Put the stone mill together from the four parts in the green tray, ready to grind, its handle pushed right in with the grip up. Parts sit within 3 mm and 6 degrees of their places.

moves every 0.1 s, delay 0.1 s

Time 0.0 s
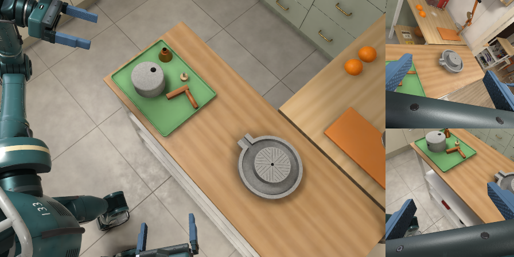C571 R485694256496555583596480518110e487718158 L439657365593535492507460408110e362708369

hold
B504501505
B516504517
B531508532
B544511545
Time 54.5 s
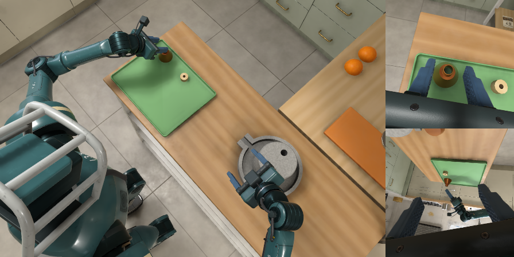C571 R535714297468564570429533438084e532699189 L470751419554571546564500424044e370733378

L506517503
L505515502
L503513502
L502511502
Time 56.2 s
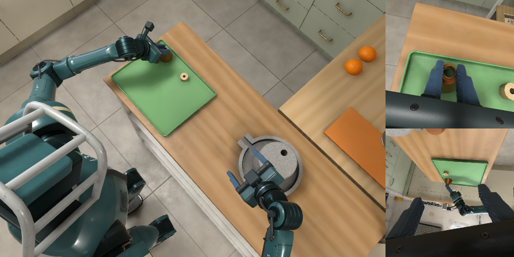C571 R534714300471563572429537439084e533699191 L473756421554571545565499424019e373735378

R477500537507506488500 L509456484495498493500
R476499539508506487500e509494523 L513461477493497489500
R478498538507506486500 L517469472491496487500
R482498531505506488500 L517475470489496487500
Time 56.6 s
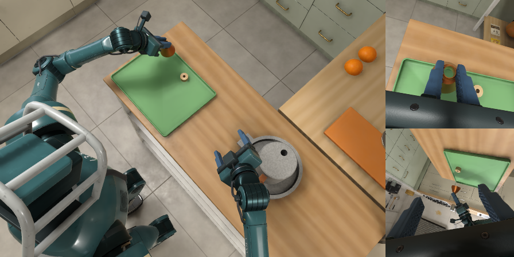C571 R524714316489559580433555450084e537697201 L478739413561567541566485427019e378736380

R486498522504504492500 L517479470488497487500
R492499512502502495500 L517484469488497487500
L517486470488497487500
L517488471487498488500
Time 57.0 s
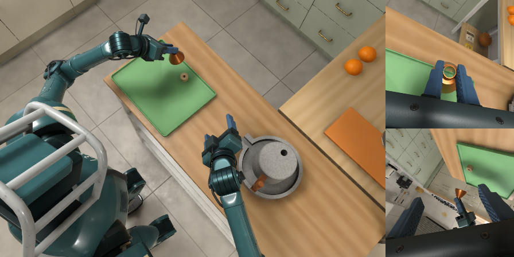C571 R519713325499556583437564456084e538697208 L485730399572561533565459436019e385741377

L516490471486499489500
L515491471486499490500
L515492471486499490500
L516493471485499490500
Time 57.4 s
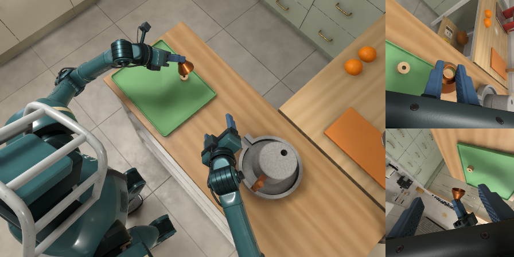C571 R519713325499556583437564456084e538697208 L492726386581555523558437448019e393747373

L515493471484500491500
L515494472484500492500
L515495472484500492500
L514495472484501493500
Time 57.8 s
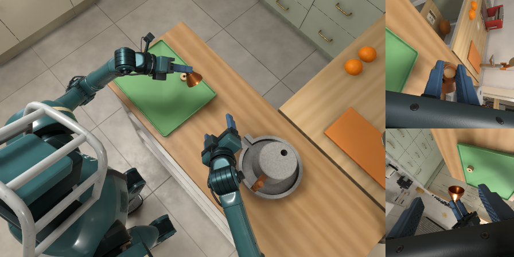C571 R519713324499556583437564456084e538697208 L499723374587547511548419467019e401753367

L513496473484501494500
L514496473484501494500
L514496473484502495500
L513497473483502496500
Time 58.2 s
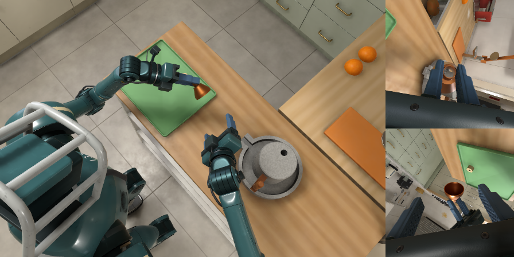C571 R519713324499556583437564456084e538697208 L505721362591541499540409487019e409758359

L513497473482502496500
L513498474482502497500
L512498475483503498500
L511498477485503498500
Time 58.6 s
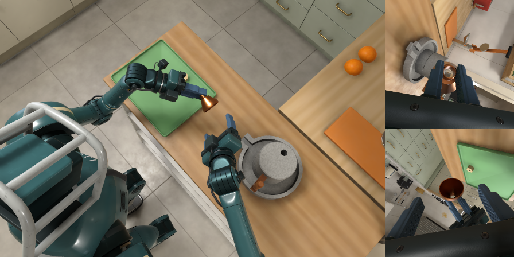C571 R519713324499556583437564456084e538697208 L511720350593534486536407511019e415762351

L509499481488502498500
L505500489493501499500
hold
hold
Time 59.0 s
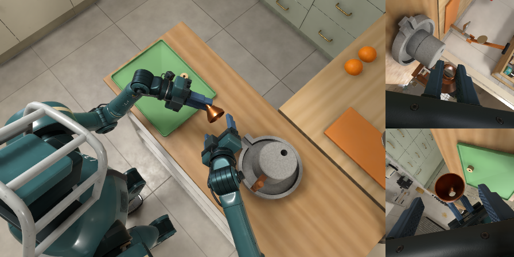C571 R519713324499556583437564456084e538697208 L514720343593530479534409524019e417763346

L500500500500500500500
R500501501500500500495
R500504508
R499507515501501501496
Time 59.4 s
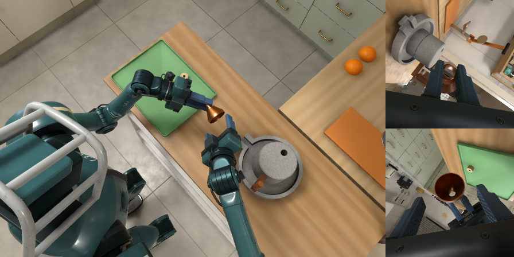C571 R519714326499556583437564456079e538697209 L514720343593530479535409524019e417763346

R499509516
R499509515
R499508513
R500507511500500500497
